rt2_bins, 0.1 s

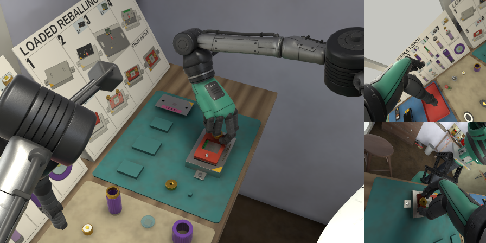R 445 -435 872, 1 1 -100, -92 38 -1, 32, tips 15 23 124, 23 70 125, 7 71 126, -10 40 66, -21 39 60. L 521 26 1103, 0 0 -100, -100 0 0, 96, tips 15 12 123, 21 -106 124, 4 -106 125, -13 -107 122, -28 -104 102. Base. Camera 219 187 1508, 34 -65 -68, -87 -48 3

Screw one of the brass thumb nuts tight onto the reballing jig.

0 128 128 128 128 128 128 168 128 128 128 128 128 128 128 128 128 128 128 128 128 128 128 128 128 128 128 128 128 0 128 128 128 128 128 128 128 128 128 128 128 128 128 128 128 128 128 128
